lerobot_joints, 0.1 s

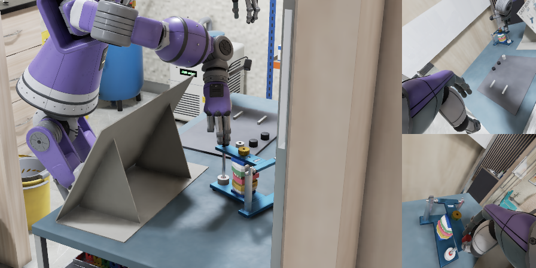R joints 131 60 -127 109 63 -93 135, 466 -388 141, 4 -2 -100, 11 -99 2, 9, tips 15 34 124, 24 59 126, 7 57 125, -10 42 60. L joints 98 76 -56 113 100 -73 -8, 448 264 293, 0 0 -100, -70 71 0, 58, tips 14 -10 124, 23 -83 126, 6 -83 125, -10 -40 66. Torso joints 468. Base. Camera 647 -1857 798, -15 90 -40, 99 16 0
{"right_j1.pos": 131.2, "right_j2.pos": 60.4, "right_j3.pos": -127.1, "right_j4.pos": 109.5, "right_j5.pos": 62.6, "right_j6.pos": -92.8, "right_j7.pos": 135.0, "right_grip.pos": 9, "right_thumb_x.pos": 15.2, "right_thumb_y.pos": 34.0, "right_thumb_z.pos": 124.1, "right_index_x.pos": 23.8, "right_index_y.pos": 59.2, "right_index_z.pos": 125.7, "right_middle_x.pos": 6.7, "right_middle_y.pos": 57.0, "right_middle_z.pos": 124.6, "right_ring_x.pos": -10.0, "right_ring_y.pos": 41.6, "right_ring_z.pos": 59.7, "left_j1.pos": 97.7, "left_j2.pos": 75.9, "left_j3.pos": -56.4, "left_j4.pos": 113.4, "left_j5.pos": 99.9, "left_j6.pos": -73.2, "left_j7.pos": -7.8, "left_grip.pos": 60, "left_thumb_x.pos": 14.4, "left_thumb_y.pos": -10.4, "left_thumb_z.pos": 124.4, "left_index_x.pos": 23.3, "left_index_y.pos": -83.2, "left_index_z.pos": 125.6, "left_middle_x.pos": 6.4, "left_middle_y.pos": -83.4, "left_middle_z.pos": 125.0, "left_ring_x.pos": -10.1, "left_ring_y.pos": -39.9, "left_ring_z.pos": 66.0, "t1.pos": 468.1, "forward.pos": 0.0, "left.pos": 0.0, "turn_left.pos": 0.0}

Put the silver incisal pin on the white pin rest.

{"right_j1.pos": 131.2, "right_j2.pos": 60.4, "right_j3.pos": -127.1, "right_j4.pos": 109.5, "right_j5.pos": 62.6, "right_j6.pos": -92.8, "right_j7.pos": 135.0, "right_grip.pos": 7, "right_thumb_x.pos": 15.2, "right_thumb_y.pos": 34.9, "right_thumb_z.pos": 124.1, "right_index_x.pos": 23.8, "right_index_y.pos": 58.2, "right_index_z.pos": 125.7, "right_middle_x.pos": 6.7, "right_middle_y.pos": 56.0, "right_middle_z.pos": 124.4, "right_ring_x.pos": -10.0, "right_ring_y.pos": 41.7, "right_ring_z.pos": 59.1, "left_j1.pos": 97.6, "left_j2.pos": 75.9, "left_j3.pos": -56.4, "left_j4.pos": 113.4, "left_j5.pos": 99.9, "left_j6.pos": -73.1, "left_j7.pos": -7.8, "left_grip.pos": 61, "left_thumb_x.pos": 14.4, "left_thumb_y.pos": -10.4, "left_thumb_z.pos": 124.4, "left_index_x.pos": 23.3, "left_index_y.pos": -84.0, "left_index_z.pos": 125.6, "left_middle_x.pos": 6.4, "left_middle_y.pos": -83.4, "left_middle_z.pos": 124.9, "left_ring_x.pos": -10.1, "left_ring_y.pos": -40.1, "left_ring_z.pos": 65.7, "t1.pos": 468.1, "forward.pos": 0.0, "left.pos": 0.1, "turn_left.pos": 0.0}
